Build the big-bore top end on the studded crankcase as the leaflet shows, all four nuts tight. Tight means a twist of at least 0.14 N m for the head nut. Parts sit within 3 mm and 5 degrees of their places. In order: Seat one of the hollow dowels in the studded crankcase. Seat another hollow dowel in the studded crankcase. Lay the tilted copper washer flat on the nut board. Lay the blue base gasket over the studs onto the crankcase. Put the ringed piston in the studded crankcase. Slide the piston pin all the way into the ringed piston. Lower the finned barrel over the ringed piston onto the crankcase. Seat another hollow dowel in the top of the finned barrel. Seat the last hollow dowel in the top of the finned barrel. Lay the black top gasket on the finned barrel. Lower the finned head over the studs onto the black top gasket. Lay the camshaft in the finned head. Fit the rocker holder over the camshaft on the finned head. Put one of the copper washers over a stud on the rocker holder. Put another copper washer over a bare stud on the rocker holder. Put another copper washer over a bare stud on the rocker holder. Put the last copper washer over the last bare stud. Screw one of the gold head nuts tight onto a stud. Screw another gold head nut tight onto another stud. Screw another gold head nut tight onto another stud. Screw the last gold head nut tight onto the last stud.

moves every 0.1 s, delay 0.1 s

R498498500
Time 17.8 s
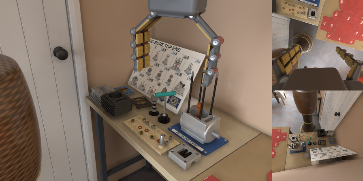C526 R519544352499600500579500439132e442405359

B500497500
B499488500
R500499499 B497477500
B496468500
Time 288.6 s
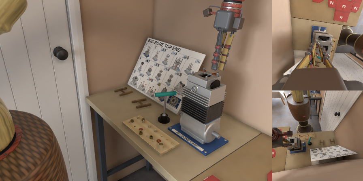C526 R573567436489599493429487430014e494468389

R499500502495509503500
R499501502495509503500
R499500501497506502500
R499499500498503501500
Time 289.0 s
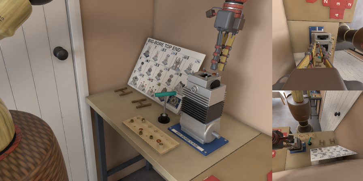C526 R574568437483598488422480441015e497475392

R498498499499502501500
hold
R498501499
R498505499
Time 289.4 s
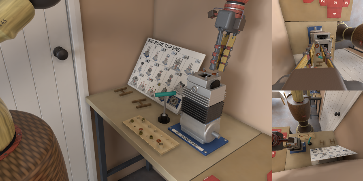C526 R574568437481597487420477444024e498477393

R498507499
R498508500
R498508500
R498506500
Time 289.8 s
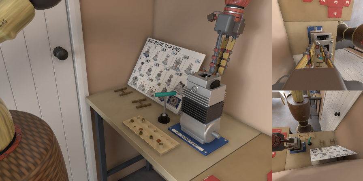C526 R574572437481597487421477444024e499478393

hold
hold
R498500499500500499491
hold
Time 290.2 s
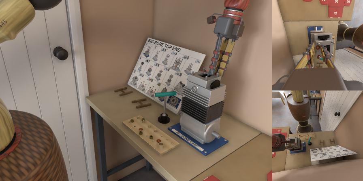C526 R574573437481597487420477444024e499478393

hold
hold
hold
hold
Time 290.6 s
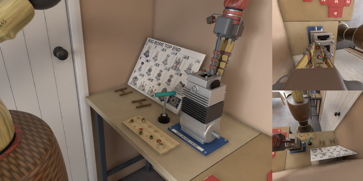C526 R573573437482597486420477444019e499478393

hold
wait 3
R499499500
R499498500
R498496500
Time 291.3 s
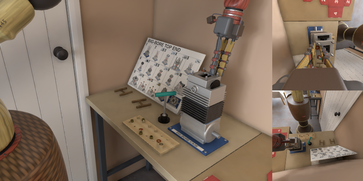C526 R574573437482597487420477444016e499479393

R498495499
R498495499
hold
hold
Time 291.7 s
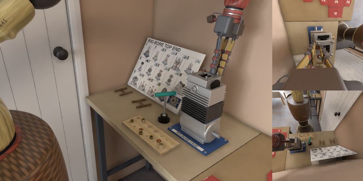C526 R574572437482597487420478444016e498478393

hold
R497493500
R496489500
R496486499501499500500
R496488497501496500500
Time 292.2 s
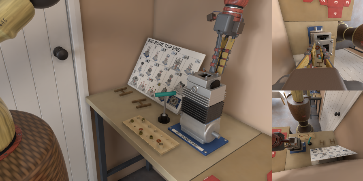C526 R573570437482597487420478444016e498476393

R498492497502487500500
R498497498503478500500
R499498498504471499500
R499497497504466499500
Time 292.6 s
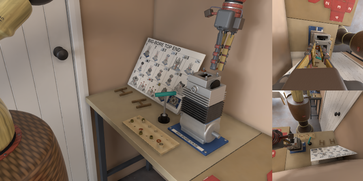C526 R573568436485598487436480425016e495472392

R499497495505464499500
R499498495505464499500
R500497496505464499497
R499498497505464499496
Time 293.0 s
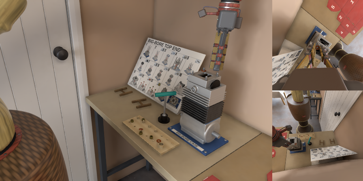C526 R573567435492599488478487403016e492467390

R499498497505464499508
R499498496505465499500
R499498497505467499500
R499498497504470499500
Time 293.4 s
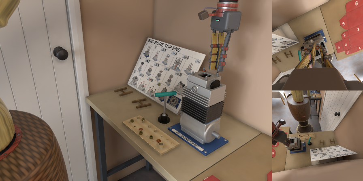C526 R574567433499600494537495407016e488461386

R499498498503478499500
R499498499502486500500
R499501499501493500500
R499502499
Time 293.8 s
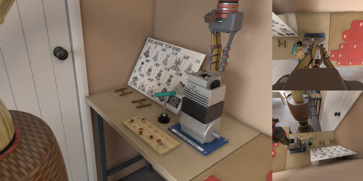C526 R574567433501600499561498421014e488460384

hold
hold
hold
hold
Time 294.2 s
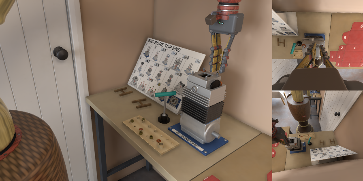C526 R574568433501600499563498422014e488460384

R499495499500506500503
R500493497500514501500
R501494495501524501500
R501497494501532501500
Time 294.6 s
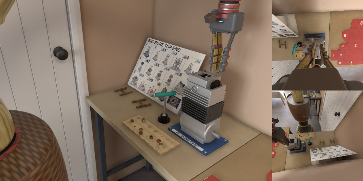C526 R574567432500600499550499414014e488460383

R501498494501536502500
R502498495501538502500
R502498494501538502500
R502498494501538502500
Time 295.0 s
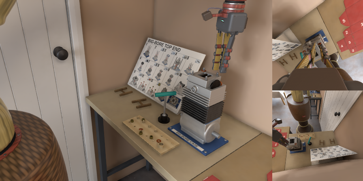C526 R576567430498600501505501400017e490461382

R502498494501538501500
R502498494500537501500
R501498494500536502500
R501498494501533502500
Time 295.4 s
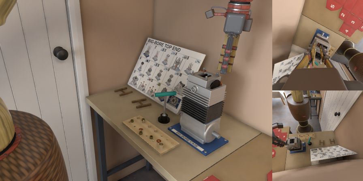C526 R577567427496600503450501413017e491461380

R501498496501526501500
R500499497501518500500
R498503498500509500500
R498507499
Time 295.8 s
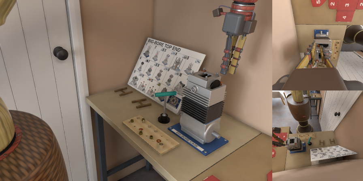C526 R578567425496600506420500440017e491461379

R499509500500500500500
R499508500
R498504500
hold
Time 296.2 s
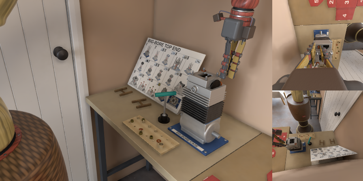C526 R578572425496600506418500442017e492462379

R498497499
hold
hold
hold
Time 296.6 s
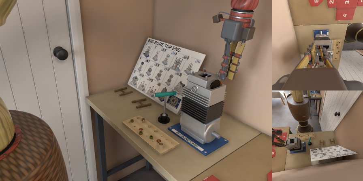C526 R578572425496600506419500442017e492462379

R499501500
R499505500
R498507500
R498506499
hold
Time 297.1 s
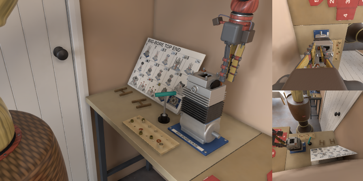C526 R578574425496600506419500442017e493463379

hold
R498498500
hold
hold
R499500500
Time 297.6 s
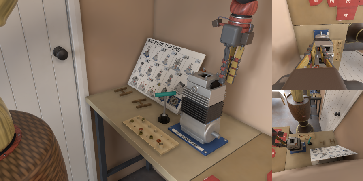C526 R578575425496600506419500442017e493464379

R499502500
R498503500
R498503500
R498503499
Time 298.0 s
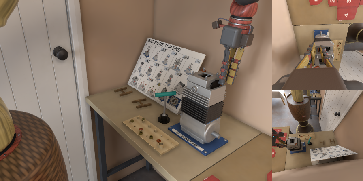C526 R578577425496600506419500442017e494464379

R498502499
R498501500
hold
hold
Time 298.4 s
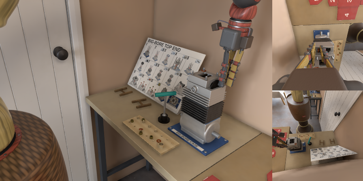C526 R578578425496600506419500442017e494465380

hold
R498498499
R498498499500500500483
hold
hold
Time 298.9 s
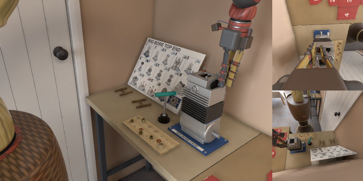C526 R578578425496600506419500442017e494465380

hold
hold
hold
hold
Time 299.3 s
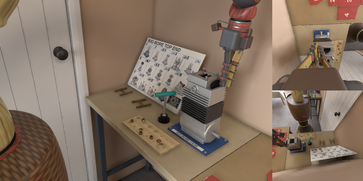C526 R578578425496600506419500442002e494465380

hold
hold
hold
hold
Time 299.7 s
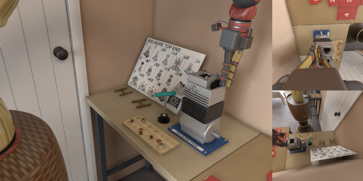C526 R578578425496600506419500442001e494465380

hold
R498495500
R498493500
R499491499
R500490499
R501488498
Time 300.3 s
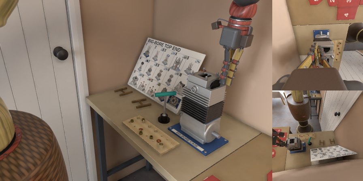C526 R578577425496600506419500442001e493464379

R502486497
R503484497
R502485497
R500490498
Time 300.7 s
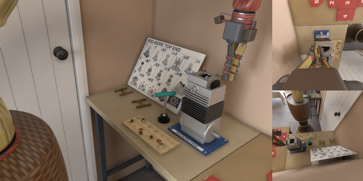C526 R580572424496600506419500442001e493463379

hold
hold
hold
R494489501500499500500
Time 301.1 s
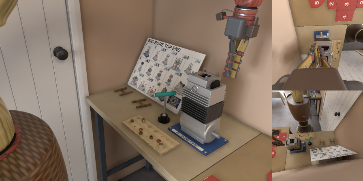C526 R580570424496600506419500442001e493462378

R486481503499496500500
R468483508498487500500
R450493514498479501500
R439498517497474502500
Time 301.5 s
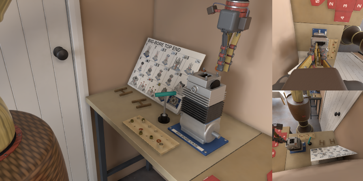C526 R571565426495600504427499431001e488457378

R436498518496471502500
R436499518496470502500
R436499518496471502500
R436499518497471501500
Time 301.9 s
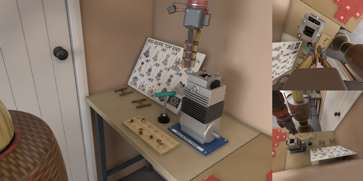C526 R540565435494600494468493406001e469446383

R436500518497470500500
R437507517496470500500
R441518516496471500500
R455536513497471500500
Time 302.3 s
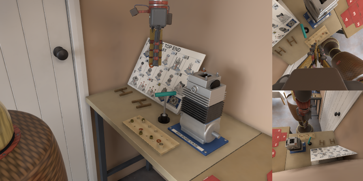C526 R513569443499599487512487402001e455442387

R469551509498471499500
R485561504498471499500
R496563500498471498500
R500564498499470497500
